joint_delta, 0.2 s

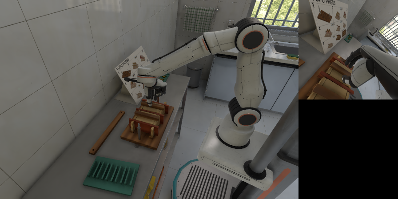R joints -21 9 114 -63 82 94, 535 37 147, -1 -1 -100, 20 -98 0, 41, tips 21 35 176, 34 98 178, 9 98 177, -14 57 94, -30 55 84. Torso joints 499. Base. Camera 137 736 799, 40 -67 -63, -86 -51 0

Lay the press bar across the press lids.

R487499490497480467503t500498500i500501500m500501500r500500500l500500500 B500500500
